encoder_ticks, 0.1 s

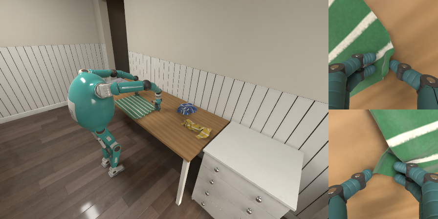R joints 93 47 -115 64 116 -56 -43, 560 -277 817, 0 0 -100, 35 94 0, 35, tips 0 -27 146, 12 25 146, -12 26 146. L joints 89 27 -109 32 -58 66 61, 619 211 816, 1 -1 -100, 71 70 0, 21, tips 0 18 144, 12 -19 145, -12 -20 145. Torso joints 487. Base. Camera -407 -1263 1666, 63 58 -52, 70 -72 5
3104,2580,741,2774,3371,1412,1560,35,0,-27,146,12,25,146,-12,26,146,3058,2361,804,2412,1383,2799,2744,21,0,18,144,12,-19,145,-12,-20,145,487,0,0,2048

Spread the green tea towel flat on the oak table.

3103,2576,740,2768,3371,1410,1560,36,0,-25,145,12,26,147,-12,26,147,3055,2356,804,2403,1382,2799,2741,23,0,20,145,12,-20,146,-12,-19,146,486,0,0,2048
